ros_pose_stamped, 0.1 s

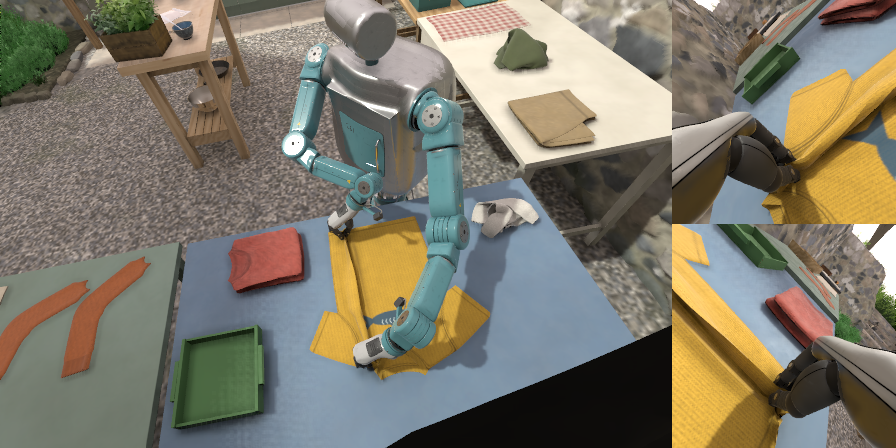R 366 118 16, 2 -1 -100, 88 -47 2, 0, tips 15 36 124, 21 49 125, 2 47 124. L 587 462 16, 2 -1 -100, -89 46 -2, 0, tips 16 -36 125, 21 -50 125, 5 -48 126. Base. Camera 730 653 938, -33 -51 -80, -74 67 -12
right_pose: {position: {x: 0.3657, y: 0.1176, z: 0.0160}, orientation: {x: 0.857, y: 0.516, z: 0.007, w: 0.008}}
right_gripper: {position: 0.0000}
right_thumb: {thumb_x: 0.0147, thumb_y: 0.0360, thumb_z: 0.1244}
right_index: {index_x: 0.0213, index_y: 0.0488, index_z: 0.1252}
right_middle: {middle_x: 0.0024, middle_y: 0.0468, middle_z: 0.1240}
left_pose: {position: {x: 0.5875, y: 0.4619, z: 0.0160}, orientation: {x: -0.517, y: 0.856, z: -0.008, w: 0.008}}
left_gripper: {position: 0.0000}
left_thumb: {thumb_x: 0.0155, thumb_y: -0.0358, thumb_z: 0.1250}
left_index: {index_x: 0.0214, index_y: -0.0496, index_z: 0.1254}
left_middle: {middle_x: 0.0045, middle_y: -0.0481, middle_z: 0.1255}
base: {forward: 0.0000, left: 0.0000, turn_left: 0.000}

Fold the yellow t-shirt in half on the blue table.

right_pose: {position: {x: 0.3657, y: 0.1175, z: 0.0230}, orientation: {x: 0.857, y: 0.516, z: 0.005, w: 0.009}}
right_thumb: {thumb_x: 0.0196, thumb_y: 0.0712, thumb_z: 0.1074}
right_index: {index_x: 0.0181, index_y: 0.0258, index_z: 0.1129}
right_middle: {middle_x: 0.0052, middle_y: 0.0384, middle_z: 0.1190}
left_pose: {position: {x: 0.5862, y: 0.4625, z: 0.0230}, orientation: {x: -0.517, y: 0.856, z: -0.008, w: 0.007}}
left_thumb: {thumb_x: 0.0196, thumb_y: -0.0729, thumb_z: 0.1066}
left_index: {index_x: 0.0181, index_y: -0.0252, index_z: 0.1123}
left_middle: {middle_x: 0.0056, middle_y: -0.0368, middle_z: 0.1188}
base: {forward: 0.0002, left: -0.0002, turn_left: 0.000}
